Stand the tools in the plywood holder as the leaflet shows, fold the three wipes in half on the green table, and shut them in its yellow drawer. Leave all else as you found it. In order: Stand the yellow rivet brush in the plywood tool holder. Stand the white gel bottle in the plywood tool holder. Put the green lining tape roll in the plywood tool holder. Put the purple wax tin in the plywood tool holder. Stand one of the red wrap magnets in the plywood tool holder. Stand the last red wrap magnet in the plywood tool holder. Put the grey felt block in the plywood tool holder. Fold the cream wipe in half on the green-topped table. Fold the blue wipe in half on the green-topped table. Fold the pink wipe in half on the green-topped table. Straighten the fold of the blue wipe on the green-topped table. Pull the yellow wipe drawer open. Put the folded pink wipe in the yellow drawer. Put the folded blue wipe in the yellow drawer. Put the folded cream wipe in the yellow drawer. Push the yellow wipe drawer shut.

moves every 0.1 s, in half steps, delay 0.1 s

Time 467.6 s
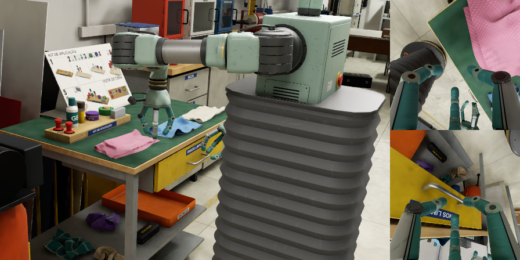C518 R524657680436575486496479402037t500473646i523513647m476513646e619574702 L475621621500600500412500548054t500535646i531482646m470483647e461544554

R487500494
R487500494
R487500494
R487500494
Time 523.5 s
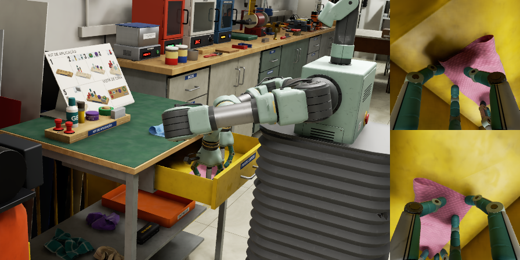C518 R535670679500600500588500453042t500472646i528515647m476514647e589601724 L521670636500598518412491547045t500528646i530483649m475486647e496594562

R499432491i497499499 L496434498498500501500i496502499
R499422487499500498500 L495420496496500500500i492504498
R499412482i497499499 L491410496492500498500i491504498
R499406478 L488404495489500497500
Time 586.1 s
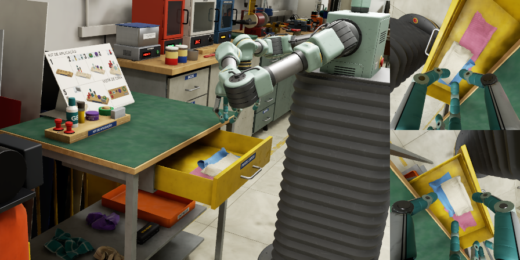C518 R557615706508600495511494401078t500453647i540523647m459523646e592562765 L537619664505600502416505446020t500517647i516491646m484490647e541575596

R545474555500464504500 L525526435531490517500t500495500i496502500m504503500
R550472559500462504500 L526528429533490518500t500495500i496502500m504503500
R548472560500462504500 L527528431533490518500t500495500i496502500m504503500
R546472556501464502500 L527526434531490517500t500495500i496502500m505502500
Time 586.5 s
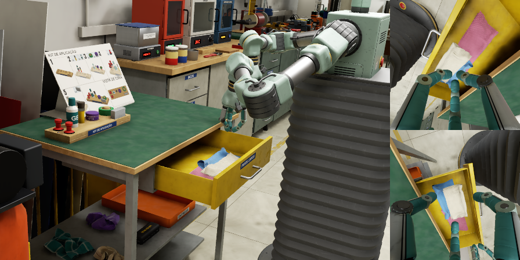C518 R564611715506600497531495405080t500452647i541524647m458524646e596559775 L540624653495598520418507443010t500511647i512493646m488493647e554576576

R543476551501466502500 L527526443530492515500t500495500i496503500m505502500
R540478549501468502500 L526528448527492515500t500495500i496503500m505502500
R539480544499470503500 L526528453526492513500i496503500m505503500
R536482542499474503500 L526528457524492514500i495503500
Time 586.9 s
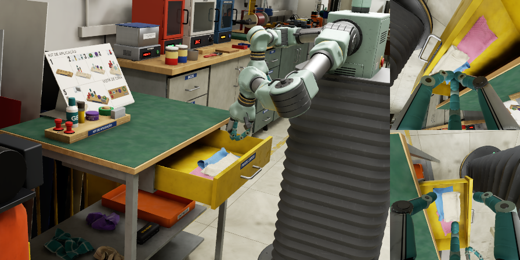C518 R571608723505600498549496413080t500452647i541524647m458524646e602554784 L544629644485592535421510440001t500506648i508495647m492495647e570569557

R536484539499476503500 L526526462521494513500t500496498i497502498m504503498
R535486537501476502500 L527526466520496511500t500495497i495503497m506504496
R535488537501476502500 L528526468522496510500
R536488539499474503500 L530530464525494511500t500494497i494504497m507505496
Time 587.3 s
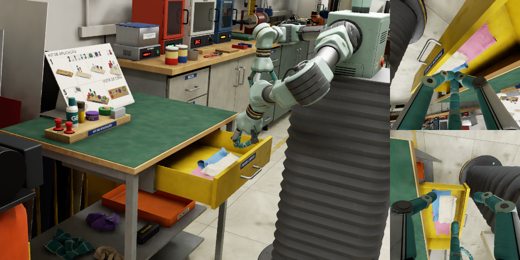C518 R577605731504600499563497422080t500452647i541524647m458524646e609549792 L548634637476585547422513438000t500506647i507495647m494495648e579556547

R540488542499472503500 L534532459525494511500e603520466
R548486546499470503500 L534540455527492515500e635550470
R555486551500466504500 L532550456529490518500e646564481
R558486557500462504500 L527564463532488519500t500495497i495503497m506504496e631570496
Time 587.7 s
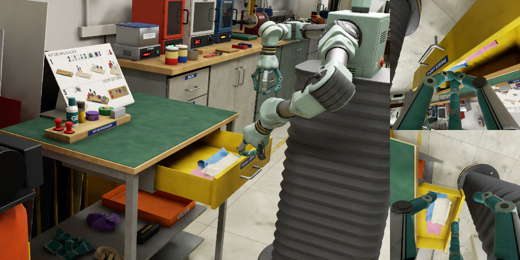C518 R584603738502600499575498434080t500452647i541524647m458524646e618546799 L552640631468574559424517437000t500506647i507496647m494496648e599561542

R560486560500460504500 L521574476534488519500e598574510
R557488559499466503500 L511576491531490517500e556570521
R555488556499476503500 L502574503520494511500
R550488550 L499564510511498507500t500496498m505503497
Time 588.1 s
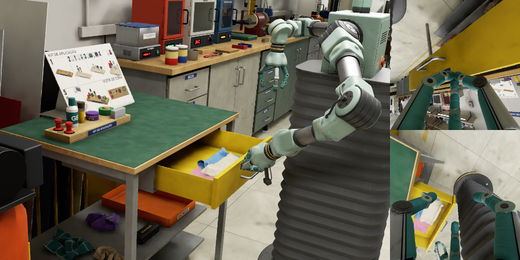C518 R593601748500600499587500450080t500452647i541524647m458524646e631543807 L554652628458560568426520436000t500506647i507496647m494496647e612573545

R544490544 L497556511
R536492535 L498544508
R529494527 L498532508
R521494516 L499520505
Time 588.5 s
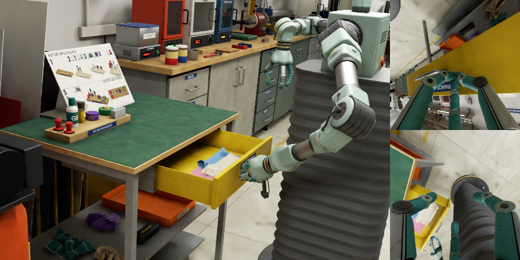C518 R599600754499600499588500452080t500452647i541524647m458524646e640541810 L553660630457558569426520436000t500506647i507496647m493495647e610578547

R512496509
hold
L502500499i495502497
hold
hold
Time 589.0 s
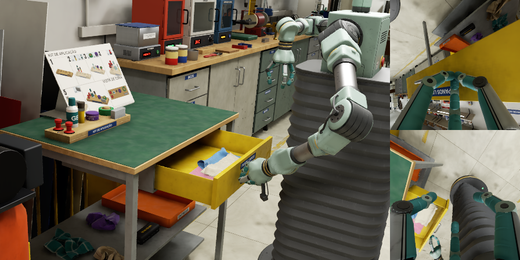C518 R601600755500600499588500452080t500452647i541524647m458524646e643541811 L553663630457558569426520436000t500506647i507495647m493495647e610580549

Lm505503497
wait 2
L500496500
hold
Lt500497497m505502497
hold
Li496502498
hold
Li496502498
L498498501
L495498503
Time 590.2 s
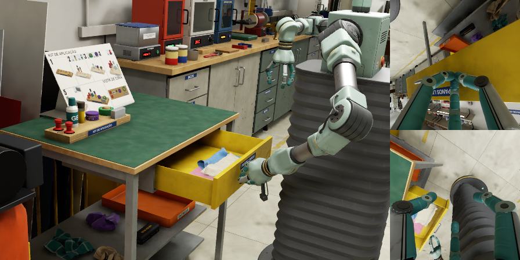C518 R601600755500600499588500452080t500452647i541524647m458524646e643541811 L553663630457558569426520436000t500507646i507496647m494495647e609580549

L491498505
L490498506
L488498507
L489498509
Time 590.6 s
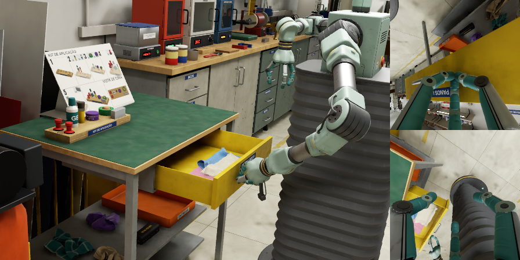C518 R601600755500600499588500452080t500452647i541524647m458524646e643541811 L551663631457558569426520436000t500507646i507496647m494495647e608581549

L489496509
L489496509t500495498i493504496m507504496
L487496510t500490496i487508492m513508492
L484496512t500487493i483510488m517511488
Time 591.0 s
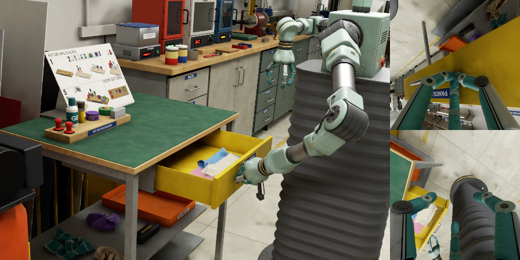C518 R601600755500600499588500452080t500452647i541524647m458524646e643541811 L550663632457558569426521436000t500505645i507495647m494494647e607581549

L480494514
L475494517
L468494521t500489494i484511489
L465494523m516513489
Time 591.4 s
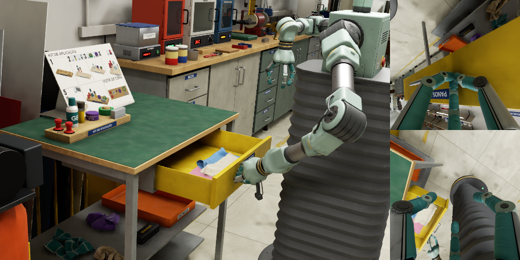C518 R601600755500600499588500452080t500452647i541524647m458524646e643541811 L549663632457559569426521436000t500503645i506494646m495494646e605582550

L461494525t500488495i483512489m517513489
L459494526
L458494527t500488494
L459494528
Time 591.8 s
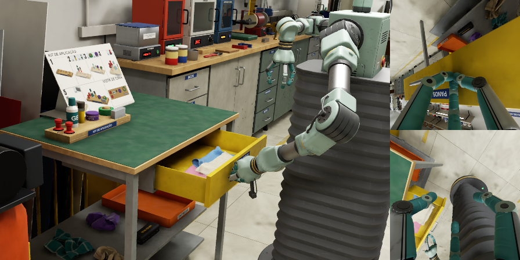C518 R601600755500600499588500452080t500452647i541524647m458524646e643541811 L543663635457559569426521436000t500502645i507494647m495493647e600583552

L457494529
L458494527
L458494527
L458494527
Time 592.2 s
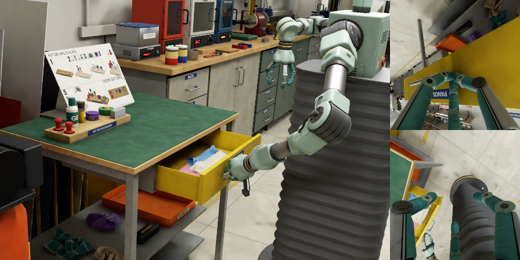C518 R601600755500600499588500452080t500452647i541524647m458524646e643541811 L538663638457559569426521436000t500502645i507494647m495493647e596585554

L458494527
L458494527
L458494527
L458494527
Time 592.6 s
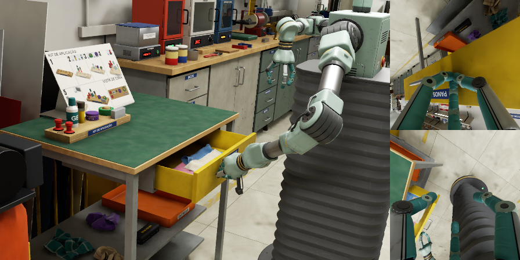C518 R601600755500600499588500452080t500452647i541524647m458524646e643541811 L532663641457559569426521436000t500502645i507494647m495493647e591586556

L458494527
L458494527
L458494527
L458492527
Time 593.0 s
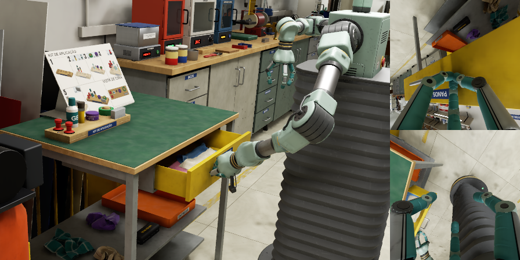C518 R601600755500600499588500452080t500452647i541524647m458524646e643541811 L528663643457559569426521436000t500502645i507494647m495493647e587586558

L458494527
L458494527
L459494528
L459494528
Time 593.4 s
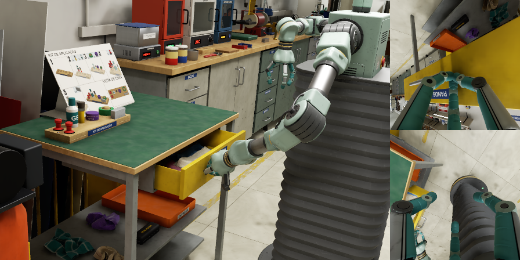C518 R601600755500600499588500452080t500452647i541524647m458524646e643541811 L522663646457559569426521436000t500502645i507494647m495493647e582586561

L459494528
L459494528
L459494528
L459494528
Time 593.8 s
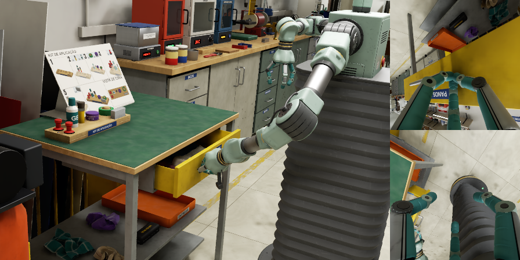C518 R601600755500600499588500452080t500452647i541524647m458524646e643541811 L517663649457559569426521436000t500502645i507494647m495493647e577587564

L459494528
L462494526
L466494524
L469494522
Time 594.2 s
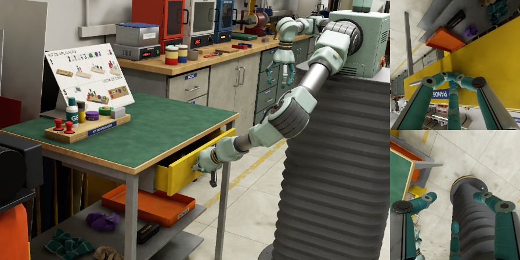C518 R601600755500600499588500452080t500452647i541524647m458524646e643541811 L512663652457559569426521436000t500502645i507494647m495493647e572586567

L474494519
L478494517
hold
hold
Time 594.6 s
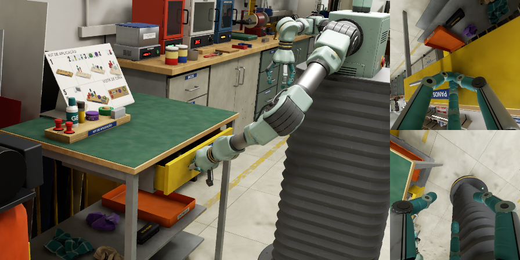C518 R601600755500600499588500452080t500452647i541524647m458524646e643541811 L509663654457559569426521436000t500502645i507494647m495493647e568586569

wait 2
L488494511
L486494512
L483494514
L481494515
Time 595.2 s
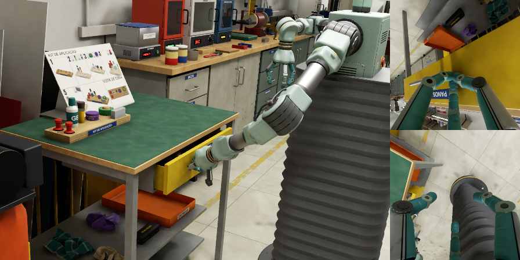C518 R601600755500600499588500452080t500452647i541524647m458524646e643541811 L508663654457559569426521437000t500502645i507494647m495493647e568585570

L479494516
L479494516
L481494515
L481494515
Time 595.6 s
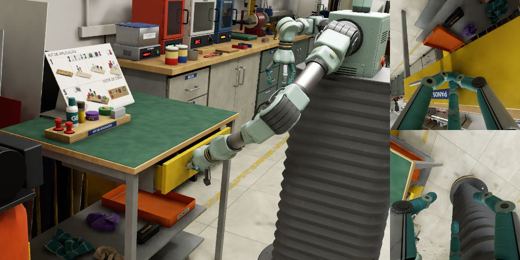C518 R601600755500600499588500452080t500452647i541524647m458524646e643541811 L507663655457559569426521437000t500502645i507494647m495493647e566585571

L481494515
L479494516
L479494516
L481494515
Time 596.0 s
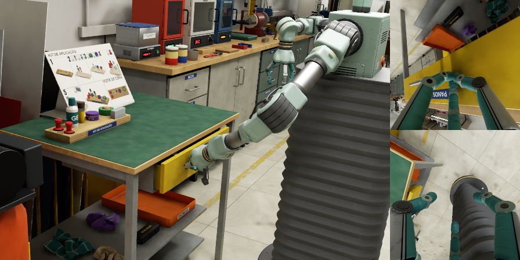C518 R601600755500600499588500452080t500452647i541524647m458524646e643541811 L505663656457559569426521437000t500502645i507494647m495493647e564585572

L483494514
L485494513
L485494513
L485494513
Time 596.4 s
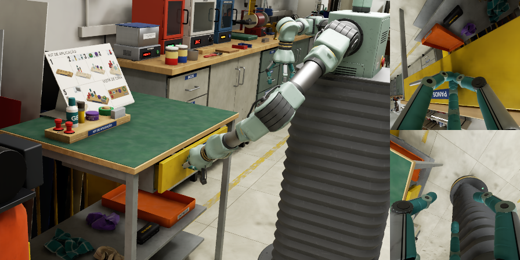C518 R601600755500600499588500452080t500452647i541524647m458524646e643541811 L504663656457558569426521437000t500502645i507494647m495493647e563584573

L485494513
L485494513
L485494513
L485494513
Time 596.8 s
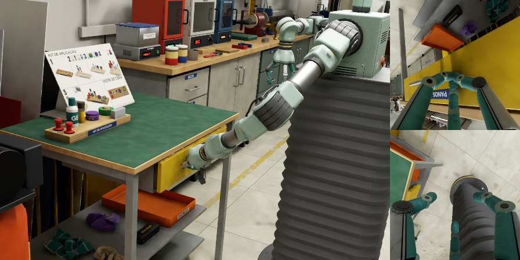C518 R601600755500600499588500452080t500452647i541524647m458524646e643541811 L503663657457559569426521437000t500502645i507494647m495493647e562584574

L485494513
L485494513
L483494514
L483494514
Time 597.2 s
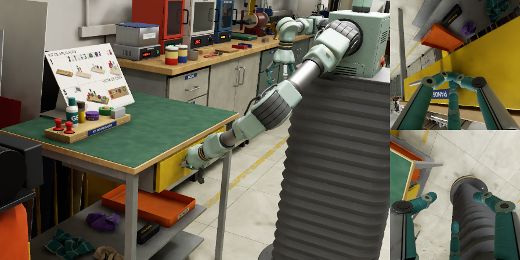C518 R601600755500600499588500452080t500452647i541524647m458524646e643541811 L502663657457559569425521437000t500502645i507494647m495493647e560583575

L483494514
L485494513
L485494513
L485494513
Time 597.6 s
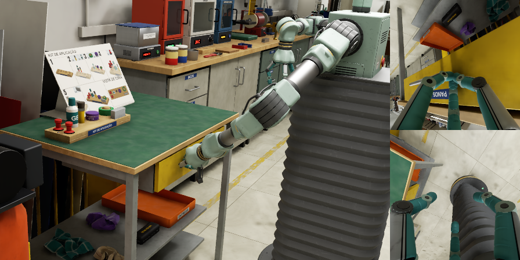C518 R601600755500600499588500452080t500452647i541524647m458524646e643541811 L500663658457558569426521437000t500502645i507494647m495493647e559583576

L485494513
L483492514
L481492515
L479492516m516515488
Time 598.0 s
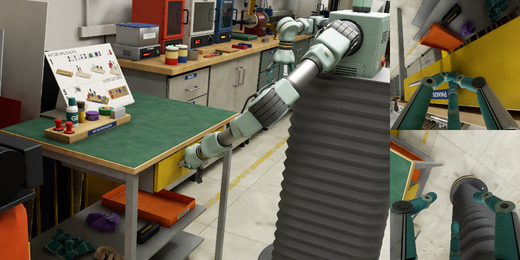C518 R601600755499600499588500452080t500452647i541524647m458524646e643541811 L500663658458559569426521437000t500501645i507493647m496492647e558582577

L478492517
L501498502500500500500
hold
hold
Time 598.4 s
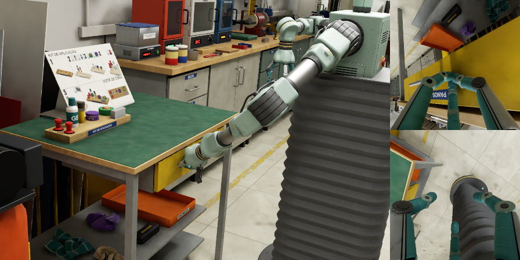C518 R601600755499600499588500452080t500452647i541524647m458524646e643541811 L500663658458559569425521437000t500501645i507493647m496492647e557582577

hold
hold
hold
L503494498t500490494i483512488m516513488
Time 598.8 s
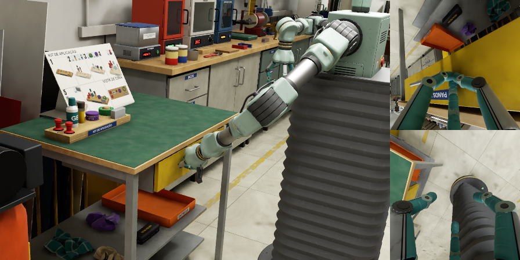C518 R601600755500600499588500452080t500452647i541524647m458524646e643541811 L500663658458559569425521437000t500502645i507494647m495493647e558582576

L510492494t500503499i495505494m505507494
L521490484t500521502i517492500m481493500
L533488477t500538502i529485500m468484500
L545486470t500539501i533481501m467482501
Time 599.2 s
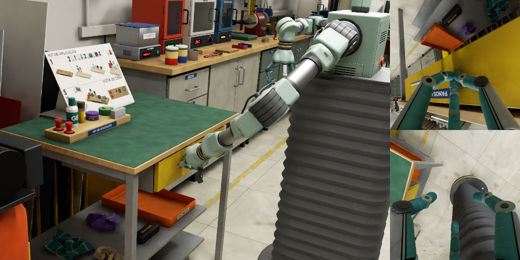C518 R600600755500600499588500452080t500452647i541524647m458524646e643541811 L501663657458559569425521437002t500508646i508495645m493495646e560582575

L552480466m476487500
L558476460t500512498
L559470454497502499500t500504499
L557462455496504498500
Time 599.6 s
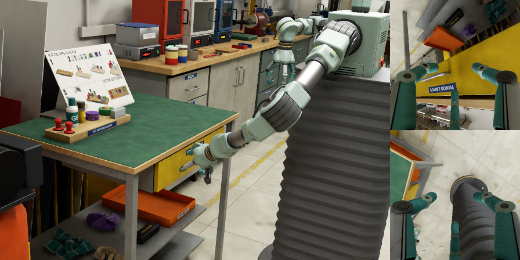C518 R601600755500600499588500452080t500452647i541524647m458524646e643541811 L509660651458559569425521437076t500547647i540477647m461477647e568583567

L553454456493506495500
L548446459492506493500
L543440459491508492500e497418458
L538434462491508492500e484406465
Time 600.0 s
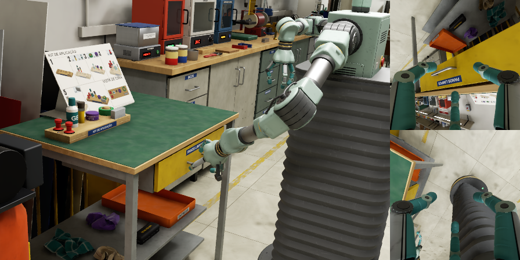C518 R601600755500600499588500452080t500452647i541524647m458524646e643541811 L517654644461563568424520438079t500548646i541476647m459476647e575576558

L534430462491508492500
L530430464491508492500
L528428465491508492500
L528430465491508492500
